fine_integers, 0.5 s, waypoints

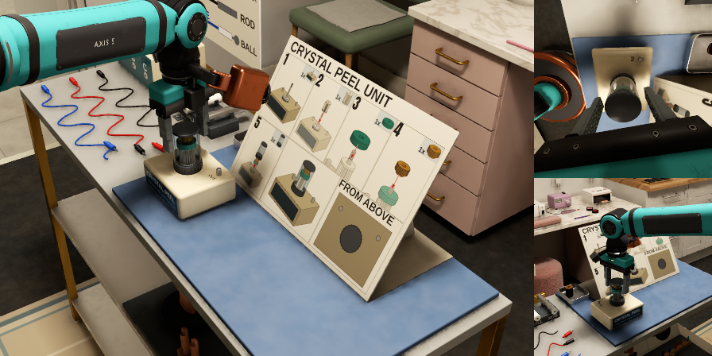R 620 25 137, 0 0 -100, 99 -13 0, 70. Camera -167 -750 820, 65 49 -58, 60 -80 0
61982,2526,13729,-23648,-20677,40,6983

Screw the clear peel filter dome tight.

62023,2535,22135,-23650,-20677,37,10983
